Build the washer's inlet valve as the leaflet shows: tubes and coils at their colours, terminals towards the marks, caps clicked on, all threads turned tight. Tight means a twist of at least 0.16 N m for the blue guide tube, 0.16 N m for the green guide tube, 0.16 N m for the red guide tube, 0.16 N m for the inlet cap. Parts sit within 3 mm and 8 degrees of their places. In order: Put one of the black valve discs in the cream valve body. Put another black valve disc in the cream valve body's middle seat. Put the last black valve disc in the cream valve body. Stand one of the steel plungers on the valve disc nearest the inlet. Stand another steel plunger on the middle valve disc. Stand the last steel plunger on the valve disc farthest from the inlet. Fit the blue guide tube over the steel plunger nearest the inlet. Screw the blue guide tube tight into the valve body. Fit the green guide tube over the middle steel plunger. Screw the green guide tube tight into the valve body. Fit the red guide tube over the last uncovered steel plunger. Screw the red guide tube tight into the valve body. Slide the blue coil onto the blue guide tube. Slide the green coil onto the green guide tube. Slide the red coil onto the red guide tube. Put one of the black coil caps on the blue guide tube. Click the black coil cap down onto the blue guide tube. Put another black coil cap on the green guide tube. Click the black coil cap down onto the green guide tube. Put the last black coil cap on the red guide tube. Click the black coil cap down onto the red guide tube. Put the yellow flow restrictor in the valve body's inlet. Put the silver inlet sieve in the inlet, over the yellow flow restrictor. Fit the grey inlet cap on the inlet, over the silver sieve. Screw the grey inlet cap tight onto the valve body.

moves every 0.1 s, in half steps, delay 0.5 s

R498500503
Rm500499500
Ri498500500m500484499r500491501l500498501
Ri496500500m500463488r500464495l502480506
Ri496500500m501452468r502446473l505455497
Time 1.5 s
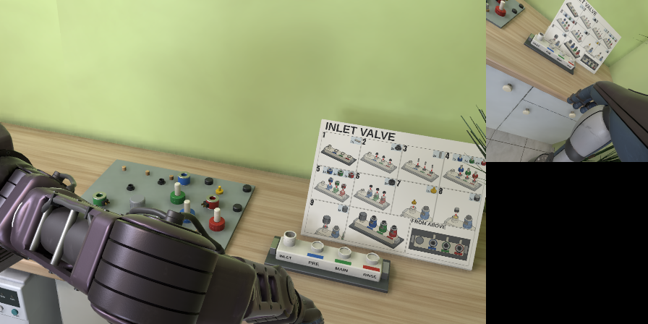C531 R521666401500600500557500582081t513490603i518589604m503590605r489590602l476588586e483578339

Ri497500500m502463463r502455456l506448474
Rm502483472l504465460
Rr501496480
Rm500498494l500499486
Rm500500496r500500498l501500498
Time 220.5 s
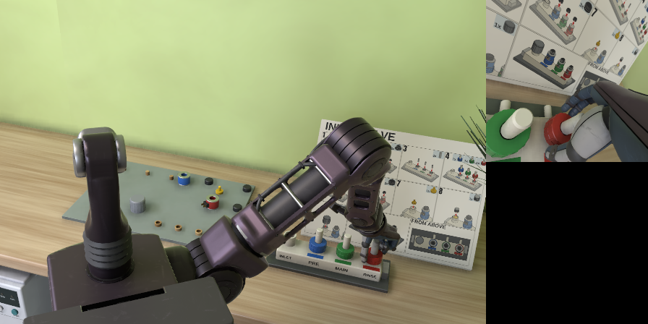C531 R582705501500600500572500569048t513509605i520569606m505569606r492534553l482533549e548608447

R497500500500398500500
R497500500499400502500
R497500500499410502500
R496500499499424502500
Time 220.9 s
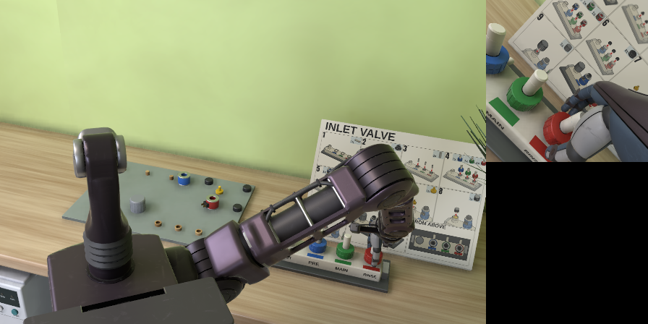C531 R583705500500600500505500600048t513509605i520569606m505569606r492534555l482533550e555614437

R496498499499456502500
R496498499500484500500
R496498499500498500500
hold
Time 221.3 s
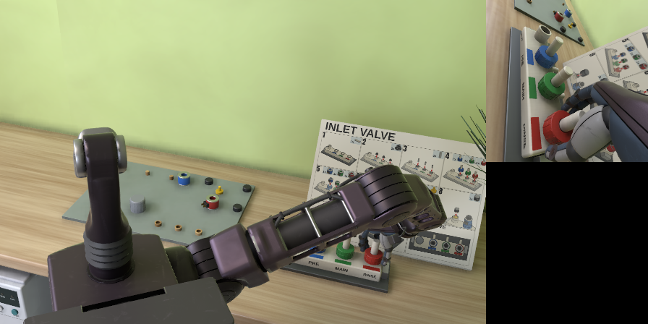C531 R583705500500600500438500578048t513509605i520569606m505569606r492534555l482533550e560625441

hold
Rt500504500i500495500m500494500
R494500501
R494500501500502500500t500505500i500495500
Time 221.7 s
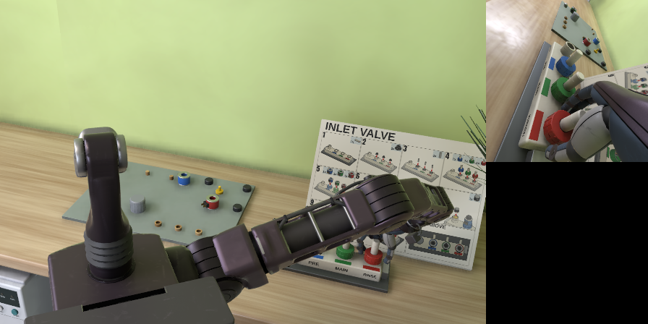C531 R583705500500600500419500558048t513509605i520569606m505569606r492534555l482533550e562633446

R497498500t500504500i500494500m500494500
Rt500504500i500494500m500494500
R498498499500506500500t500504500i500494500m500497500
R498500499500530500500t500504499i500497499m500497498
R498500499500558500500t501513497i499493498m500493497r500500498l500501499
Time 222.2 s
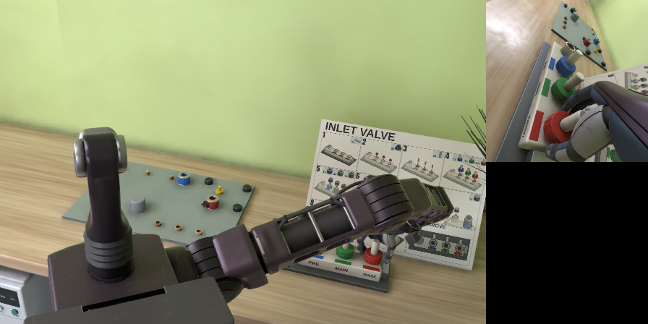C531 R583705500500600500419500558041t513511605i520566606m505565606r492534555l482533550e562633446

R498498499501582498500t502522495i498490497m500489496l501500498
R498498499501596498500t502523494i498489497r500500498
R497498500500602500500t502523494i498488497m500488496r500500498l501500498
R497498500500604500500t503523494r500500498l501500498
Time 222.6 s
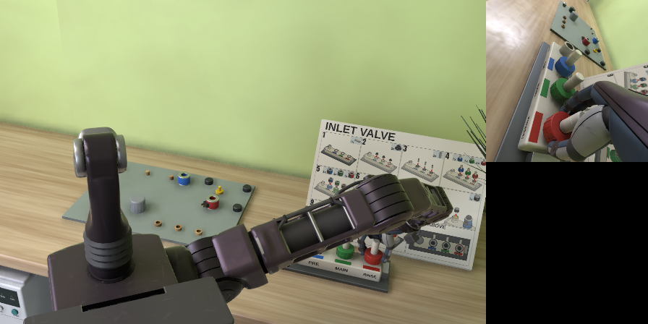C531 R582705501500600500420500560035t513514605i520561606m505562606r492534555l482533550e562632446

R497498500500602500500r500500498
R497498500500602500500r500500498l500500498
R497498500500604500500
R497498500498604499500r500500498l500500498e463470557
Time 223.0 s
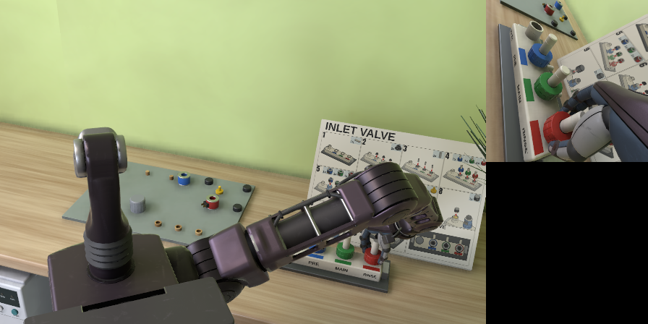C531 R582705500500600500462500592033t512515604i520561605m505561605r492534553l482533548e559622439

R497498500498602499500e454476578
R496498502500602497500t504523494r500501498l500501498
R496498502501604498500
R498498503500604500500e462508576
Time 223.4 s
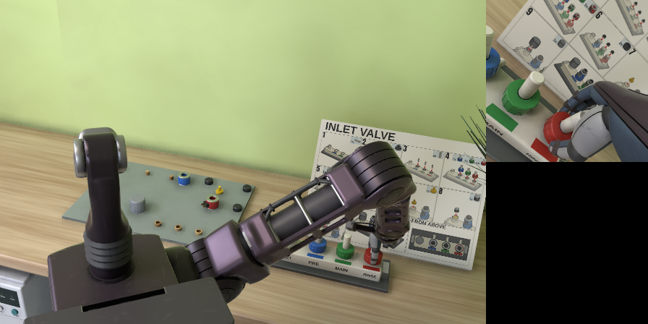C531 R583705500499600500535500594032t512516604i520560605m505561605r492534551l483533546e554612438

R498498503500602500500
R496498502500598500500r500501499l500501500
R496498502502590501500
R496498502502574501500
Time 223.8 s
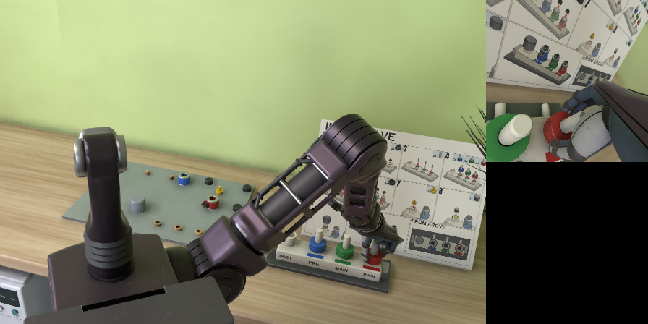C531 R583705500500600500589500546032t512516604i520560605m505561605r492534549l482533544e545607452

R498498503500544500500
R498498503
hold
hold
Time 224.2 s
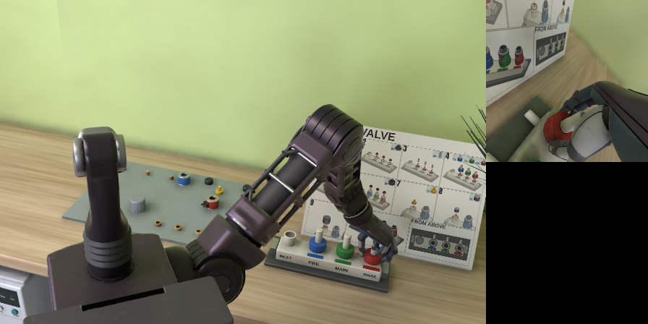C531 R583705500500600500596500474032t512516604i520561605m505561605r492535548l482534543e540611464

Rt501511498i499493499m500494499
R498498503503494500500t499500500i500499500m500499500
R498498503502470501500t500498500i500502500m500502500
R499498504500442500500t500496500i500504500m500504500e495476484
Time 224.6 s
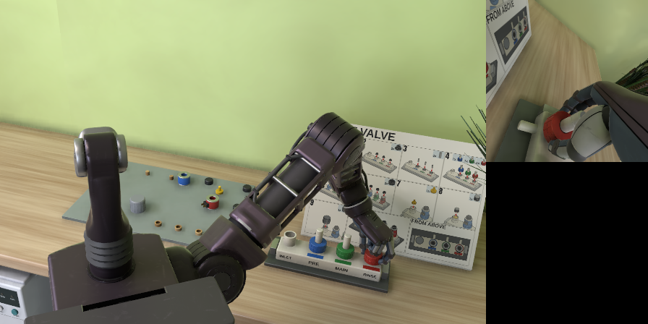C531 R582705500500600499581500441032t513516604i521561605m505561605r492536548l482535543e542616468

R500498503501416498500t500493500i500507500m500507500r500500501l500500501
R500498503501402498500i499506500m500507500r500499504l500499503
R498498499500396500500t500497500i499504500m500504500r500499503
R497498498499394502500i499501500r500497504l500499505
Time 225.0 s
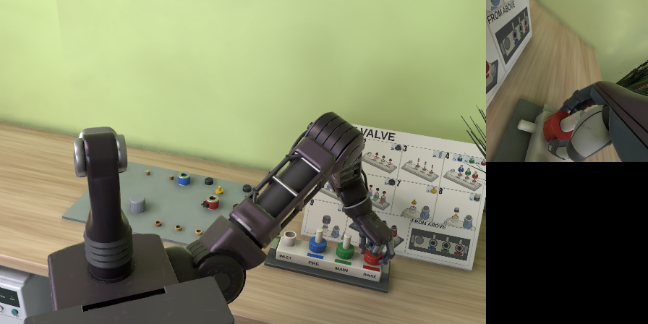C531 R582705500500600500582500443034t513515604i521562606m505562606r492536548l482535543e542615468

R497498498500394503500r500498503
R498500499502396501500l501499503
R498500499501396498500r500500502
R498500499501396498500
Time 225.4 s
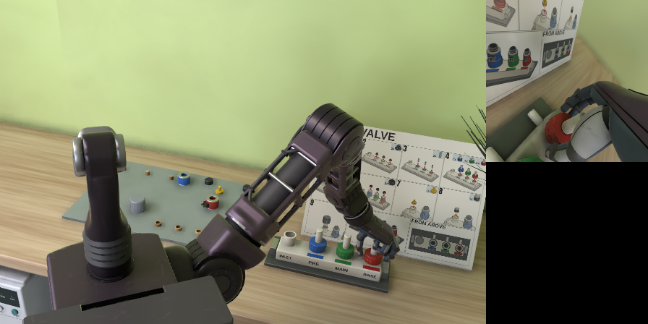C531 R583705501501600500600499500048t513509604i520569606m505569606r492535550l482534545e540609463

R497500500500396500500l500500501
R497500500500396500500r500501501
R498500499500396500500
R498498499500396500500
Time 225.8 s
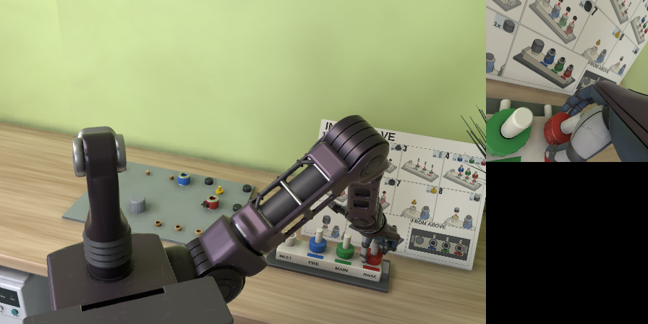C531 R582705500499600500572500569048t513509604i520569606m505570606r492533553l482533549e547608448

R497498500500398500500
R496500502499398502500
R497500500499410502500
R497500498499426502500
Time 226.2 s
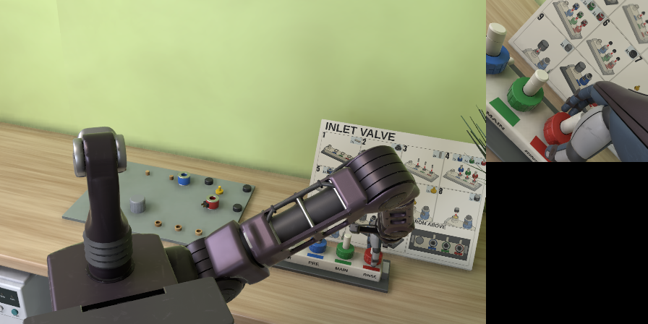C531 R582705500500600500506500600048t513509604i520569606m505570606r492533555l482533550e556614437

R496498499500456500500
hold
R496498499
hold
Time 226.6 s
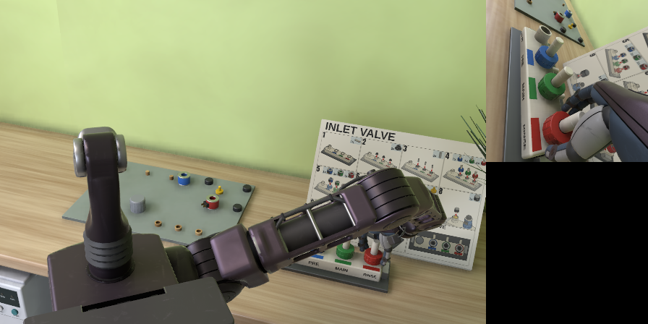C531 R583705500500600500437500578048t513509604i520569606m505570606r492534555l482533550e561626440

Rt500505500i500496500m500494500
hold
R497500498i500495500
Rt499504500i500495500m500494500
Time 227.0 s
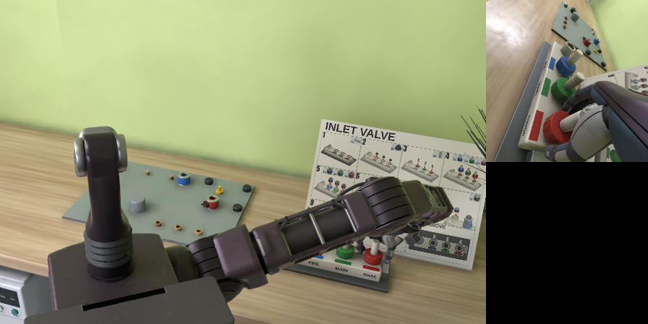C531 R583705500500600500419500558048t513509604i520569606m505570606r492534555l482533550e562633445

Rt499504500i500494500m500494500
R497498500500502500500t500504500i500494500m500499499
R497500500500506500500i500497499m500496498
R498500499500524500500t501516497i499493498m500491497r500500499l500500498
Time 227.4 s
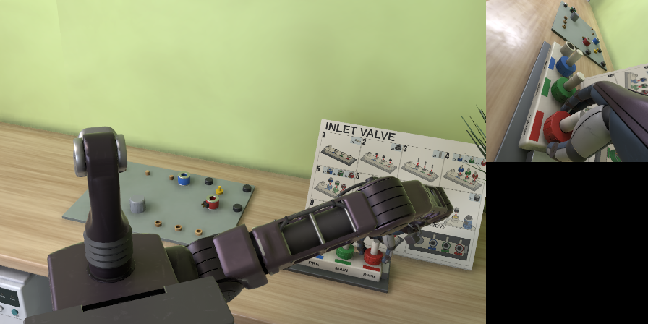C531 R583705500500600500419500559040t513513604i520566606m505565606r492534555l482533550e562633445

R498498499500546500500t502522494i499490497m500488496r500500497
R498498499500566500500m500489497l501500498
R497498500500578500500t502522494i499488498m500488497l501500498
R497498500500574500500t503525493i498486497m500486496r500500498
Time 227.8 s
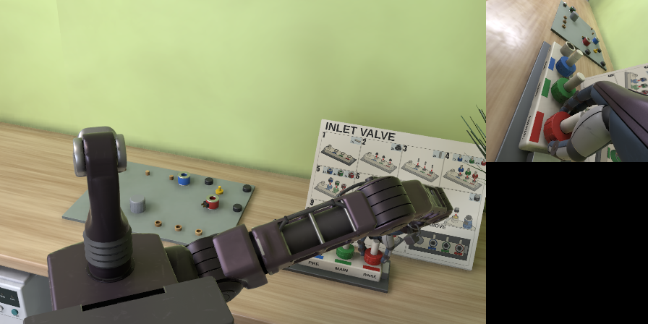C531 R582705500500600500420500559035t513515605i520562606m505563606r492534555l482533550e562633445

R497498500500564500500t503527491i498485496m500485495r500500498l500500498
R498498499500556500500t504529490i497485496m500484494r500500498l500500498
R498498499500550500500r500500498
R498498499500548500500r499500498l500500498
